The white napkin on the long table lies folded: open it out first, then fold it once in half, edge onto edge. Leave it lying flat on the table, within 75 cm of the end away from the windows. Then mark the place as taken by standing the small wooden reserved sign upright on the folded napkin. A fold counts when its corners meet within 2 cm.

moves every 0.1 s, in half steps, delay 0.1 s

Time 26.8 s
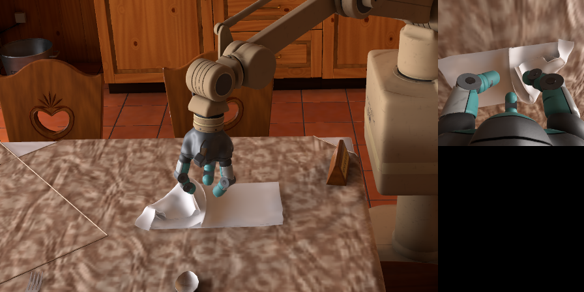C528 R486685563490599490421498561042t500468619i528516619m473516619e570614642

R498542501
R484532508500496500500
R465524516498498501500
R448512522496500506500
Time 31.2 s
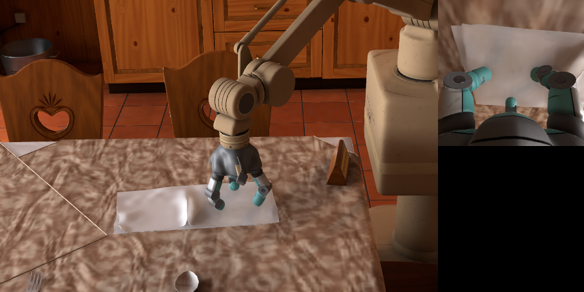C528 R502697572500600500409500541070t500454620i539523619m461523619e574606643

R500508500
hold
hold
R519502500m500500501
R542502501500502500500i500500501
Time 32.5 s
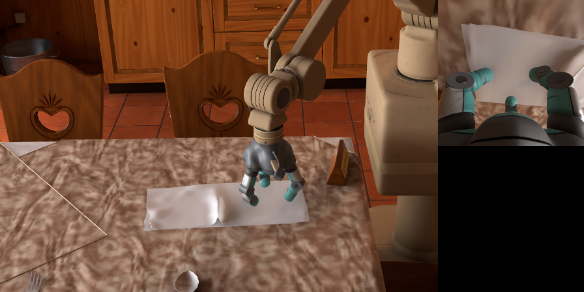C528 R518693571499600500406499535061t500459619i536521619m465520619e582594644

R415470474497464505500t500498503i503502503m496502503
R415480472497464505500t500498504i504502505m495503505
R422486475497468505500t500503501m501500502
R434494480497474505500t500501500i499499500m501499500
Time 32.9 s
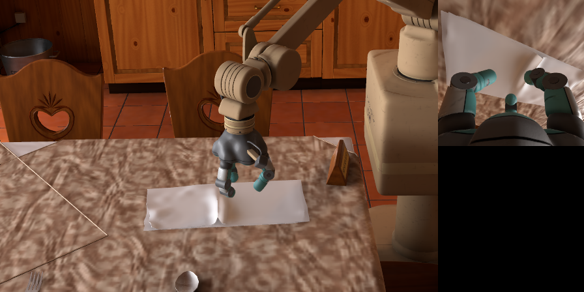C528 R499685565496600497400497507051t500464620i530518620m469518619e574608641

R462498487497484503500t500508497i490494496m510494496
Rt500502500i499499500m501499500
R500498500t500503499i496498499m504498499
Rt500498501i503502501m497502501
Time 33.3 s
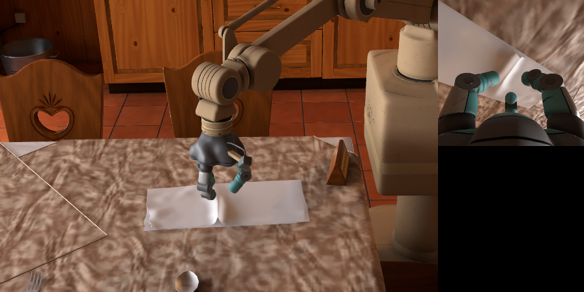C528 R492685562496600495400495497039t500469618i525515618m474515618e571614641

R500504500t500498501i504502501m497502501
R496522495
R490540491
R493544492t500499500
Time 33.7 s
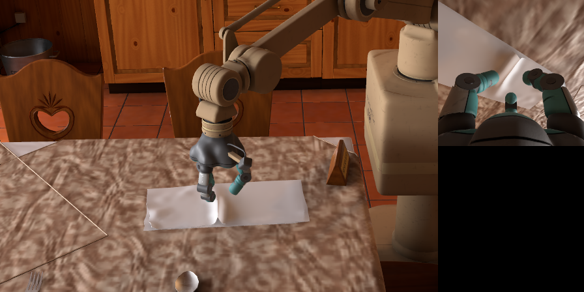C528 R492688562495600495400495497046t500467620i529517619m471516619e570619640

R497540497
R500528500
R500518500
R500512500
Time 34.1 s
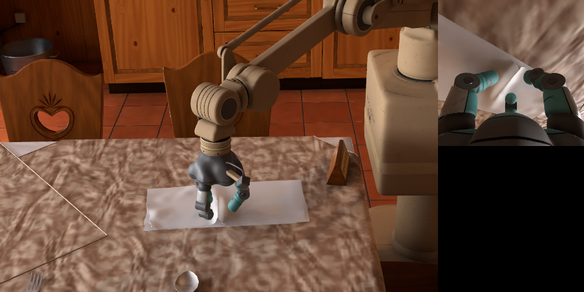C528 R491695561495600495400495497047t500466620i529517620m471517619e570623639

R500512500
hold
hold
R500502500t500501500i499500500
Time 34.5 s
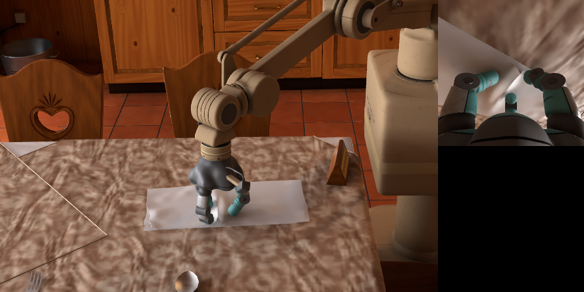C528 R491697561495600495400495497047t500466619i529517620m471517619e569624639

Rt500503499i495497498m505497498
Rt500501500i499499500m501499500
R500502500t500502500i497498499m503499499
Rt500506497i492495496m508496496
Rt500499500i501500500m499500500
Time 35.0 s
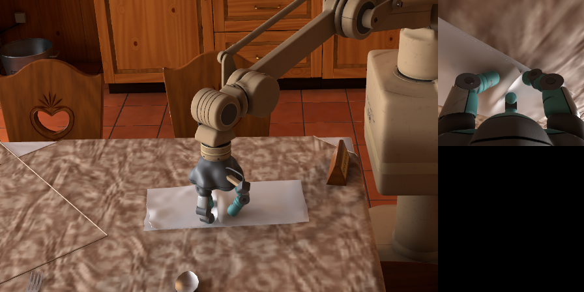C528 R491697561496600495400495497042t500468619i527516619m473516619e569625639

Rt500503499i495497498m505497498
R501500502t500497502i503502502m497502502
Rt500501502i501500502m499500502
Rt500504498i494497497m506497497
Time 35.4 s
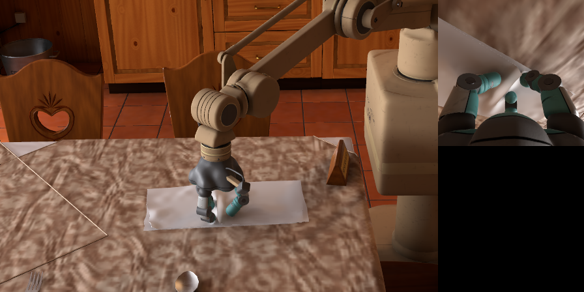C528 R491698561495600495400495497035t500471618i524514618m477514617e569624639

Rt500498501i501501501m499501501
Rt500500501i499500500m501500500
Rt500503499i496498498m504498498
Rt500510495i487493492m512493492
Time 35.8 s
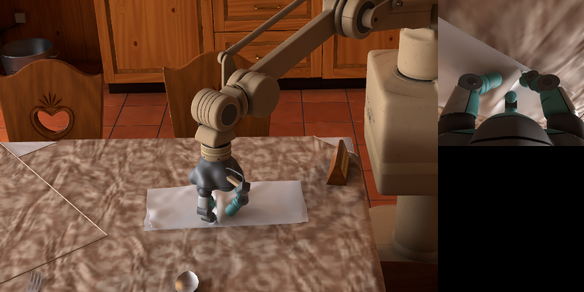C528 R491698561495600495400495497034t500472618i523513618m477513618e569624639

Rt500516490i480488483m520488483
Rt500516489i480489482m519489482
Rt500511493i487493488m513493489
Rt500486510i515508512m486508512
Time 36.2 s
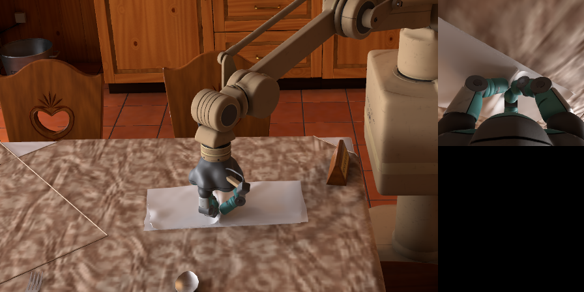C528 R491698561495600495400495497000t500487610i508504607m492505608e569624639

Rt500491507i508505508m493504508
Rt500501500i497498499m503498499
Rt500515489i483490483m517490482
Rt500495503i507504505m494504505
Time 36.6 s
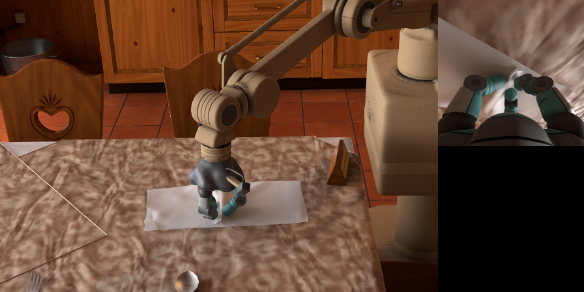C528 R491698561495600495400495497009t500482615i511506613m489506613e569624639

Rt500493507i509505510m492505511
Rt500496503i503502504m497502503
Rt500510493i487493489m513493488
Rt500516488i480488479m520488477
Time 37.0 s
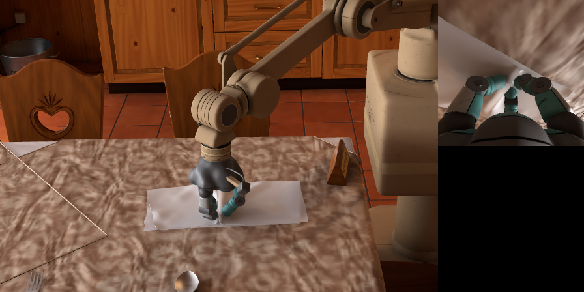C528 R491698561495600495400495497015t500480618i515509618m485508618e569624639

Rt500512492i486492485m514492485
Rt500507496i491495491m509495491
Rt500506497i491495492m508495492
Rt500509493i488493486m512493487
Rt500510492i486492484m513492485
Rt500511492
hold
hold
Rm514492484
Rt500511491
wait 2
R501478508
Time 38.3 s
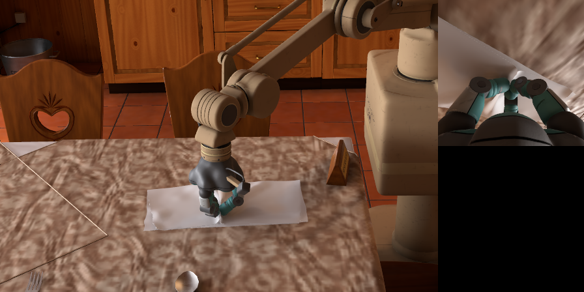C528 R491698561495600495400495497000t500486614i508504613m492504612e569624639

R499458517
R501450523
R501454521
R500470513
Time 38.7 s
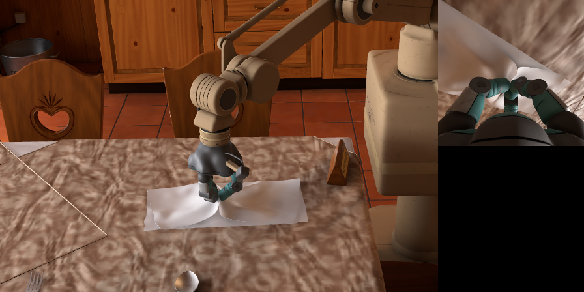C528 R491690564495600495400495497000t500486614i508504613m492504612e570617641

hold
hold
hold
hold
hold
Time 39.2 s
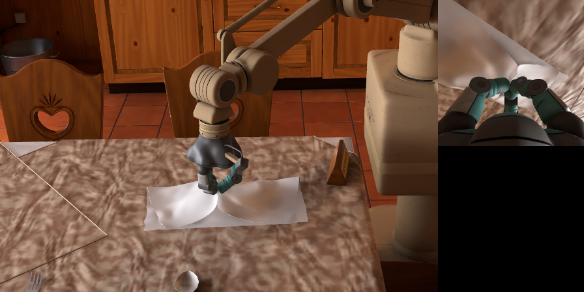C528 R491687565495600495400495497000t500486614i508504613m492504612e570614642

hold
R502486506494500500500
R501474515487500500500
R499462530478498499500
R499458542472498497500
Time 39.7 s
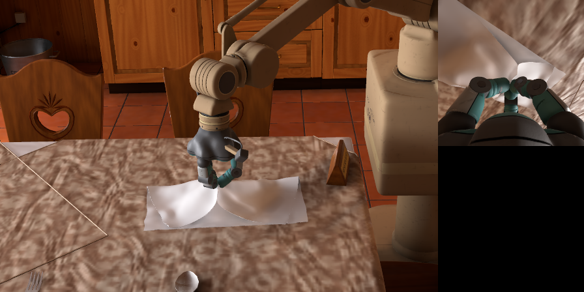C528 R491684567495599489400495497000t500486614i508504613m492504612e571609644

R502458556465500497500
R501464567461500498500
R500474576461498498500m515492484
R501484580461498498500
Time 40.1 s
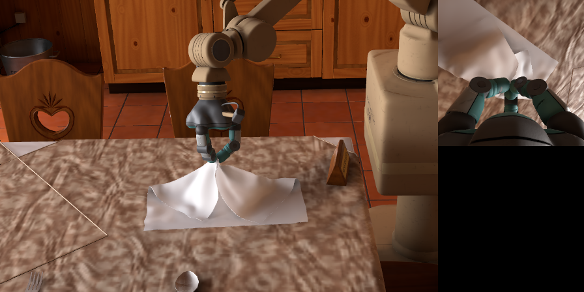C528 R491676580497593463400496497000t500486614i508504613m492504612e573590657

R501494578463500498500
R501502578463500498500
R501512578461498496500
R501520578461498496500
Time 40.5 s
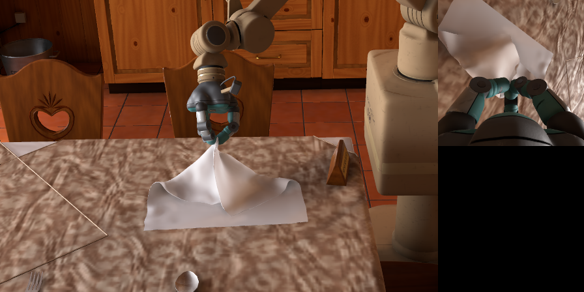C528 R491676599500576436400498498000t500486614i508504613m492504613e572581673

R499530574463498498500
R500538570463498498500
R499544559465498497500
R499546549468498498500
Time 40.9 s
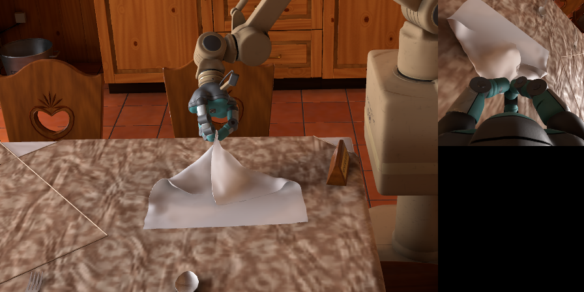C528 R490682612501558419400499497000t500486614i508504613m492504613e566585679

R501542534474498498500
R501536521480500498500
R501522510489500497500
hold
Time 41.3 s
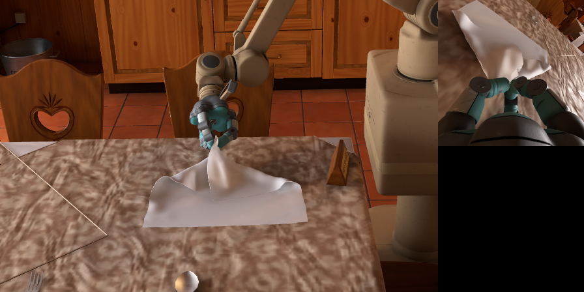C528 R490691619502542409400500497000t500486614i508504613m492504613e557596684

hold
R500498500
hold
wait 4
Rt500505495i492495490m509495491
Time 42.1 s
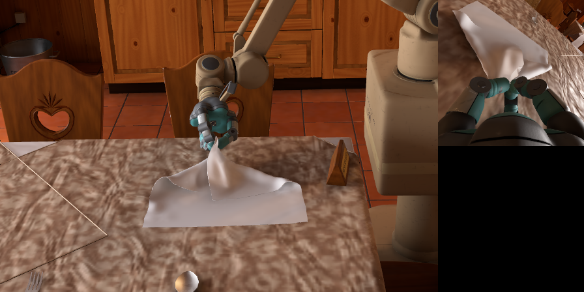C528 R490691619503542409400500497000t500486614i508504613m492504613e556596684

Rt500494502i506503501m494503502
Rt500484505i517510506m482510506
Rt500482506i519511507m479512507
Rt500487504m484509506
hold
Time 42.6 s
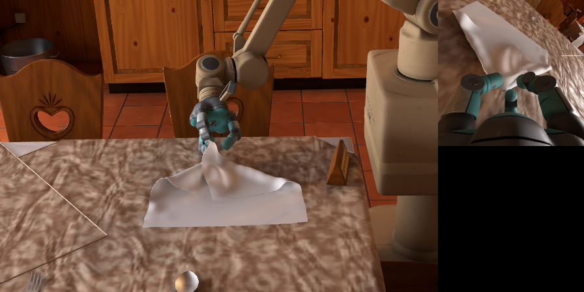C528 R490691619503542409400500497031t500472619i521512618m478513618e556596684

Rt500499500
R501498502m499501500
R500496513
R501496527
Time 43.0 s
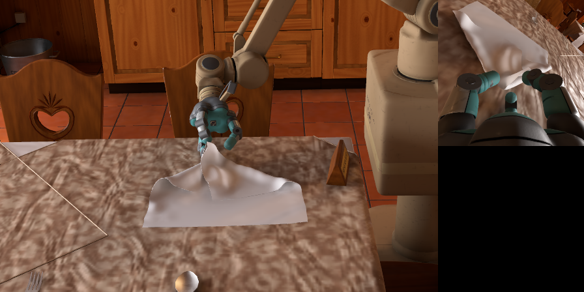C528 R490691619503542409400500497042t500469619i527516620m473516620e557596684

R499494534
R499492534
R501480523509500501500
R501466510521500499500i499500500
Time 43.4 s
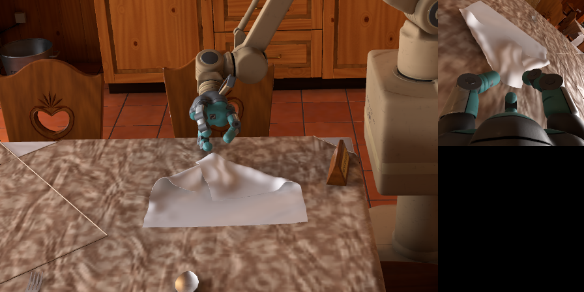C528 R490689626503543410400500497042t500469619i527516620m473516619e557595687

R501454497529502499500
R499450490534504499500
R499452477535504499500
R497456465535502499500t500501500m501500500
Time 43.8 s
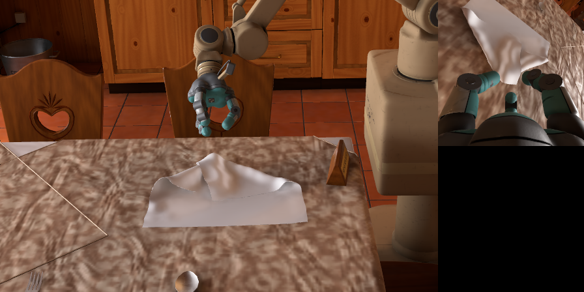C528 R490678624502564424400501499042t500469619i527515620m473516619e568581685

R496464455535502499500t500502499i497498499m503498499
R495472449535504499500t500501500i499500500m501500500
R496480444536504501500
R495486442536504501500
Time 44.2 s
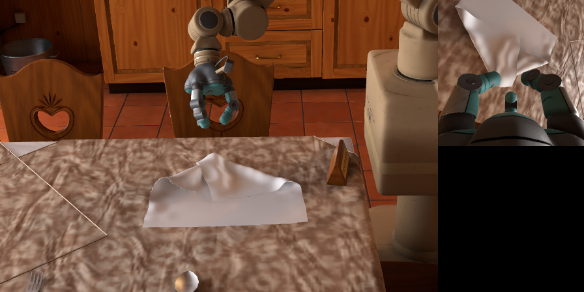C528 R489673615501581441400502501039t500470619i526515619m474515619e573577680

R494490443535504499500
R494494443535502499500
R495498442535502499500
R495500442536504501500
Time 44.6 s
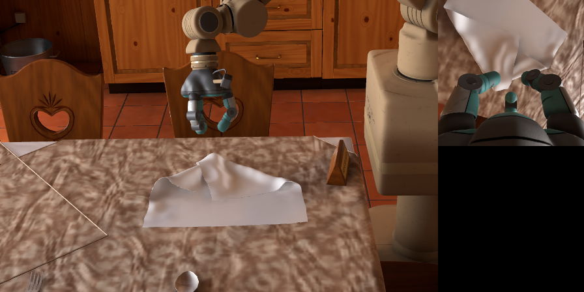C528 R488671603501594465400502503039t500470619i526515620m474515619e575580671

R494502445536504501500
R494502445534502499500
R496502451531502498500
R497504459527502499500
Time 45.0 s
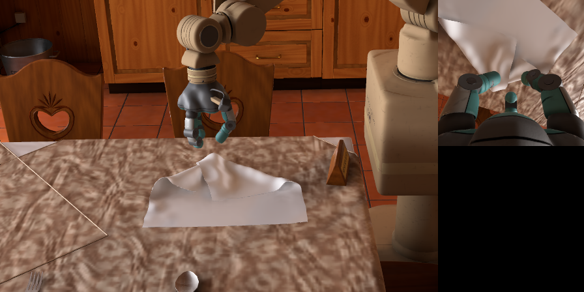C528 R487672591500600490400501506039t500470619i526515620m474515619e572590659

R498502475515502501500
hold
hold
R500500500500500500500
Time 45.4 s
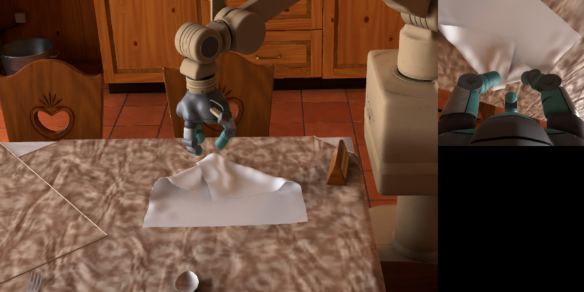C528 R486672587500600500400500507039t500470619i526515620m474515619e570598653

R500500500
R498502501t500501500i499500500m501500500
R483518493500510500500t500502499i497499499m502499499
R466540482500520500500t500501500i499500500m501500500
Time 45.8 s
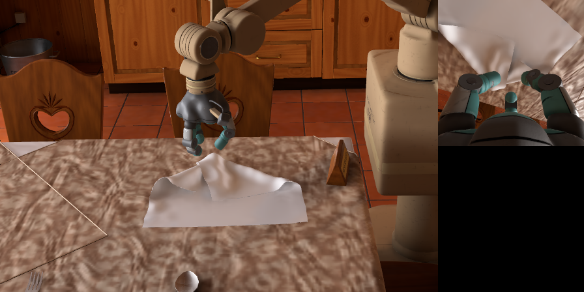C528 R486673586500600500400500508039t500470619i526515620m474515619e570598652

R459568478500528500500i499499500m501499500
R465584482500532500500t500504498i494497497m506497497
R477580489498528501500t500500501i499500500m500500501
R492562496498522501500t500501499i498499499m501499499
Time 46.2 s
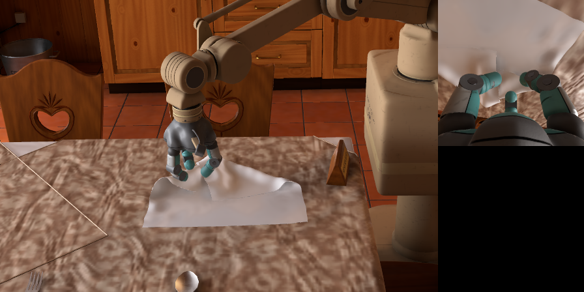C528 R478688582500600500404500529032t500473618i522513618m477513618e564616648

R512540511500512500500t500504498i495497497m505497497
R528526522t500500501i502501501m499501501
R543512534
R553502544
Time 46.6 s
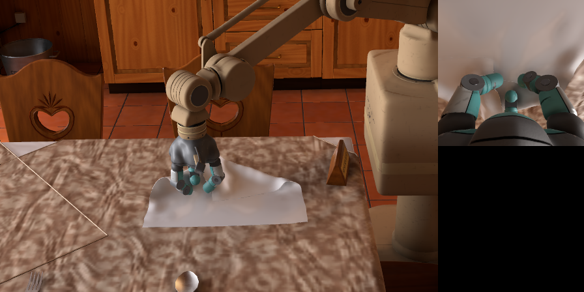C528 R481696585500600500407500536030t500474619i521512618m478513618e564617648

R556498547500500500500
R555496545
R555498545
R553498545
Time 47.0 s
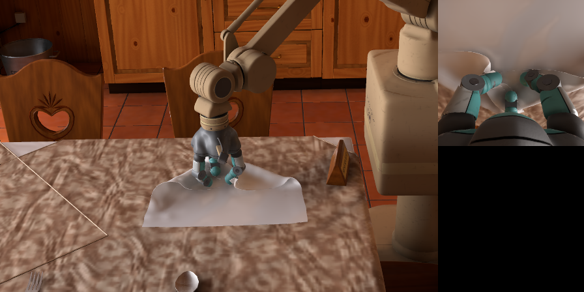C528 R493697595500600500407500536035t500472620i524514619m476514619e569599653

R553498545
R555498545
R555498545
R555498545
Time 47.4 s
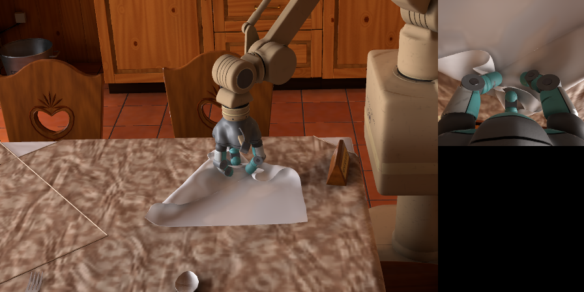C528 R506697606500600500407500536035t500472620i524514619m476514619e576586659

R555498545
R555498545
R553500544
R553500544
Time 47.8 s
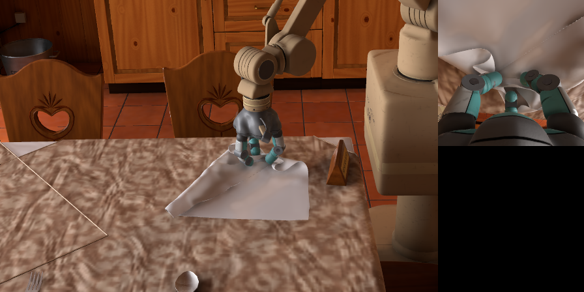C528 R516696615500600500407500536035t500472620i524514619m476514619e580580662

R555498545
R555498545
R553500545
R550498542
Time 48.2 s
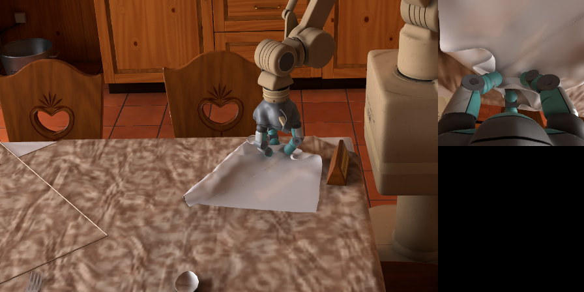C528 R528696624500600500407500536035t500472620i524514619m476514619e586573667

R534478527
R514454510
R496438495500504500500
R484432482500510500500
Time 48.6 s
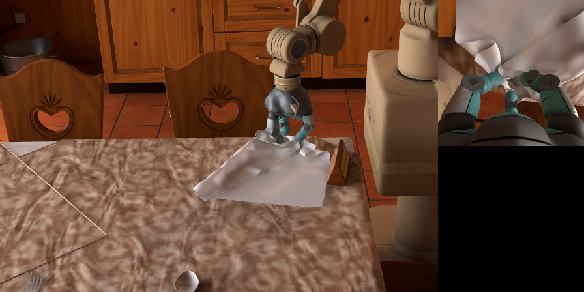C528 R533688629500600500407500537035t500472620i524514619m476514620e594566673

R468434462500512500500
R453440442500514500500
R439454425500516500500
R434468417500516500500
